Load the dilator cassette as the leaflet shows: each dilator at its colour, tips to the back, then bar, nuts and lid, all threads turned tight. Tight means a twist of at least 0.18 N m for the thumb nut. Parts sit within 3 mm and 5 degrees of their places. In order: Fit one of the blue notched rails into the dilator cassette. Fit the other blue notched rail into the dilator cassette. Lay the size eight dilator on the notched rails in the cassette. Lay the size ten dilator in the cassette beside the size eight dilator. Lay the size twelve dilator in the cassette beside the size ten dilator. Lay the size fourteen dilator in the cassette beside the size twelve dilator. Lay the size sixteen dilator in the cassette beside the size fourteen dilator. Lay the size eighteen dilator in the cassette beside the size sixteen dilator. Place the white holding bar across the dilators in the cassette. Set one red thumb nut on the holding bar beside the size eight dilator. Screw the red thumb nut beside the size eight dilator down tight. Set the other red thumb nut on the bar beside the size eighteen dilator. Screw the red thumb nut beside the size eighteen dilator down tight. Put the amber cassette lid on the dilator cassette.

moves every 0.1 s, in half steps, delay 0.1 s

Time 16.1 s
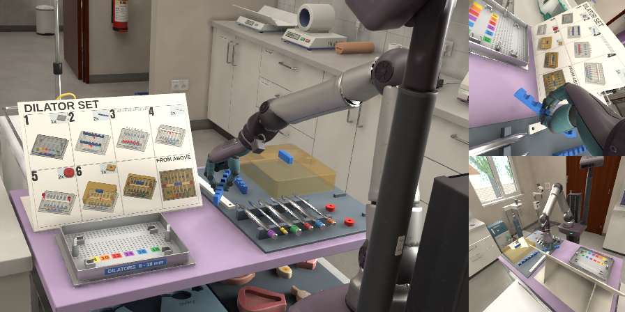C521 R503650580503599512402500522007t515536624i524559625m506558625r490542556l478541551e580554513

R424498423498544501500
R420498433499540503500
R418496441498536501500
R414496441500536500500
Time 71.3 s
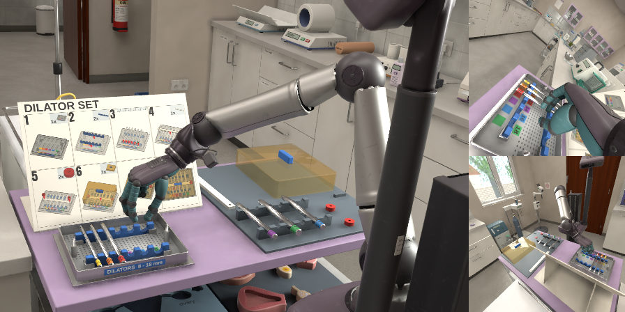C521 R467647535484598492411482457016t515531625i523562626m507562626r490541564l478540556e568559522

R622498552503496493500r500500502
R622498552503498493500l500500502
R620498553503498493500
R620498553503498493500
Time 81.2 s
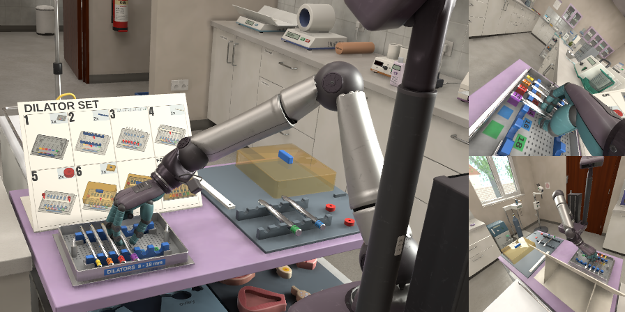C521 R454660529482598490412479458018t515529625i523563626m506563625r490542556l478542551e558567531

R518438505i500501500
R538426514502500499500t500501500m500499500r500500503l501498502
R568438532m500498500r500499504l500499503
R599460545502498496500r500500505l501498505
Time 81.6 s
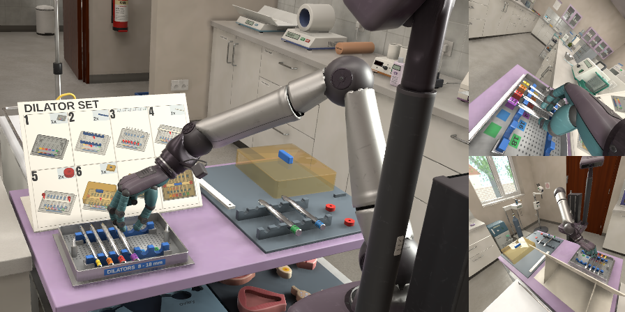C521 R459649531482598491412480458019t515530625i523563626m506564626r490542559l478541553e564561524

R617482555502498496500i500499500r500500504l500499503
R624492555502498496500r500500504
R624496555502498496500r500500502l500500502
R624498555501498494500r500500502
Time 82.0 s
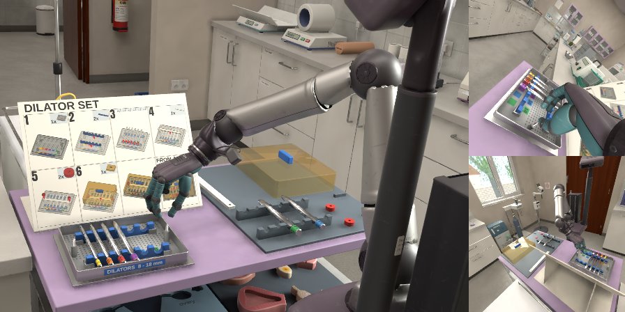C521 R479647541484598492412482457018t515530625i523563626m506563626r490542563l478540556e575557519

R625500557501498494500
R625500557503498493500r500499501l500500502
R625500557r500499501
R624498555504498495500
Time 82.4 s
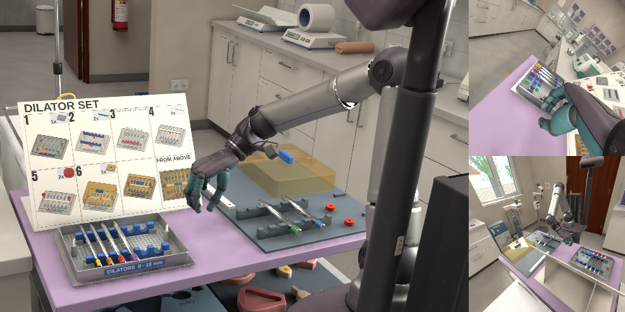C521 R500647551487599493412485456018t515530625i523563626m506563626r490541565l478540559e582555515

R625500557502498496500r500499501
R623498556501498494500l501499501
R623500556501498494500
R623498556503498493500
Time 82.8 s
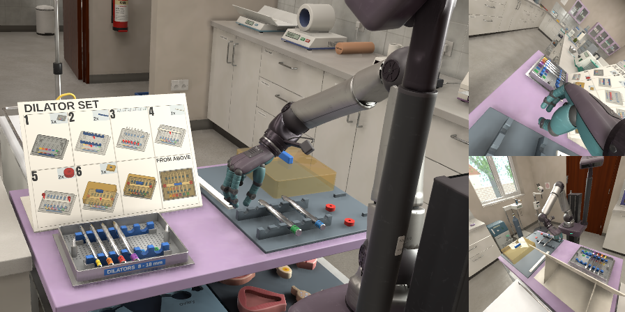C521 R521647561489599494412488455018t515530625i523563626m506563626r490540566l479539560e586554514

R624500555
R624500555504498495500
R618504552502498496500
R608506549502498496500
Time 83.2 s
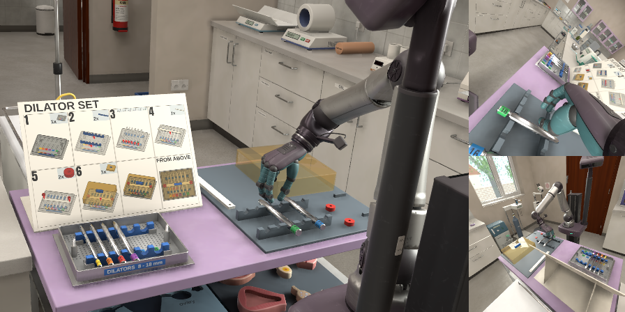C521 R540647569491600496412490454018t515530625i523563626m506563626r490540566l479539560e589555515

R594512541502498496500
R576516532
R550522522501498497500
R528522510e500508519
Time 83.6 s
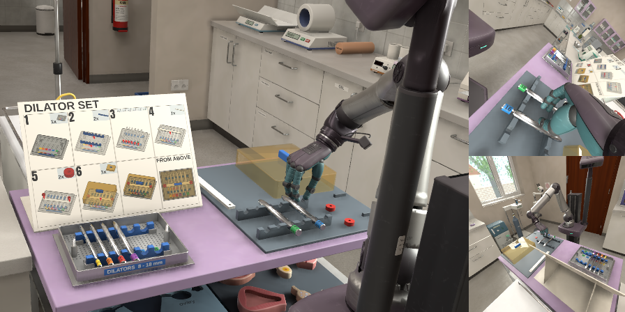C521 R556650577493600497412492453018t515530625i523563626m506563626r490540566l479539560e594557520

R512516504
hold
hold
hold
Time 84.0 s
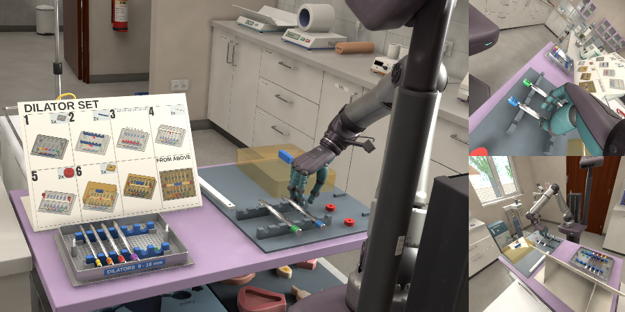C521 R557652578494600497412493453018t515530625i523563626m506563626r490540566l479539560e593557521

hold
hold
R499498498
hold
R499500498
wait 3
R499510498t500499500i500502500m500502500
R500522500
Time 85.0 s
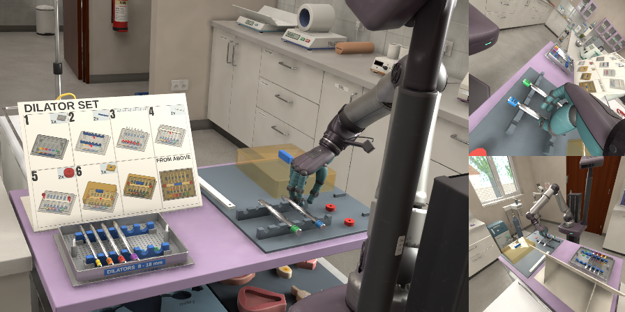C521 R557652578494600497412493453018t515530625i523563626m506563626r490540566l479539560e593558522

R500530500
R502532499
R501528497
R501522497
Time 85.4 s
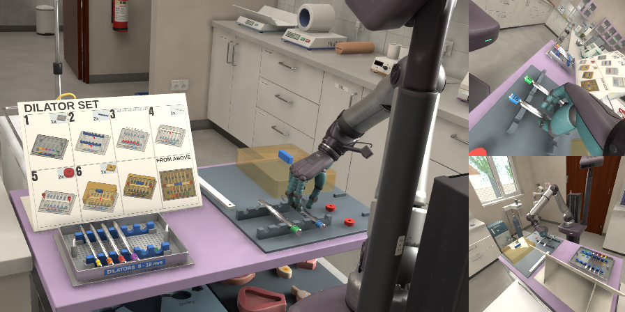C521 R557656578494600497412493453020t515529625i523564626m506565626r490540566l479539560e594559524

hold
hold
hold
hold
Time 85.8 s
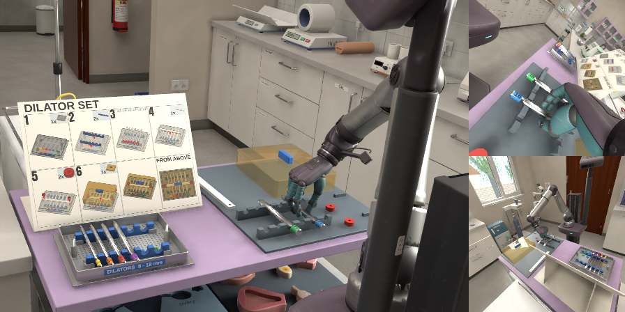C521 R557659578494600497412493453021t515529625i523564626m506565626r490540566l479539560e594559525

Rt500506500i500494500m500494500
hold
Rt500506500i500494500m500494500
Rt500502499i500498499m500499499
Rt501510497i499495498m500495498r500500499l500501499
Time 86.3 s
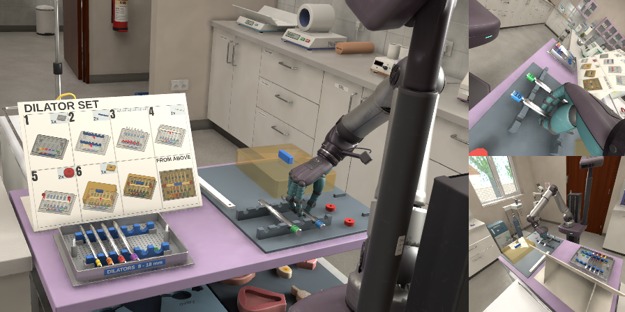C521 R557659578494600497412493453013t515532625i524560626m506560626r490540566l479539560e594559525

Rt502519494i499491497m499492496r500500497l500500497
Rt503525491i498488496m499489495l501500497
Rr500500497l501500497
R501490497i498487496m500488495r500500497l501501497
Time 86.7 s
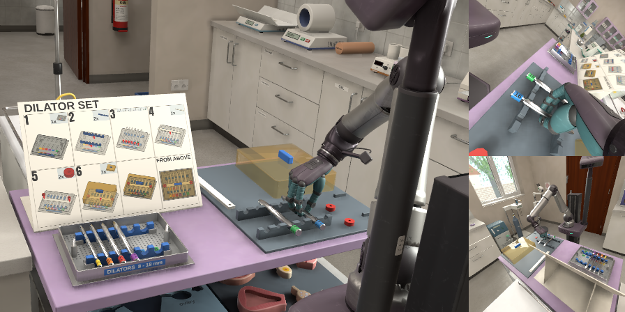C521 R557659578494600497412493453011t515534625i524560626m506560625r490540563l479539557e594559525

R501472497
R492450495i498487495r500500497l500500498
R478434488r500500497l500500498
R452434474
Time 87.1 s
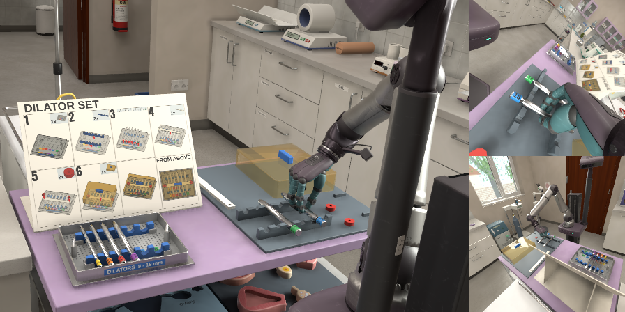C521 R556654578494600497412493453010t515534625i524559626m507559626r491540560l479540554e593558522

R422452460499502503500i498489496r499501498l500501498
R397474448498502504500
R385490444496502505500
R382496441r500501499l500501499
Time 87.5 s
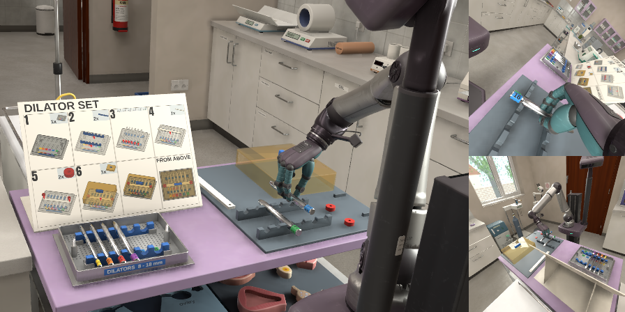C521 R545647572493600496412492453010t515534625i524559626m507559626r490541558l479540552e590555516

R382496441499502506500
R382498441499502506500
R384498442497502507500r500501499
R384498442497502507500
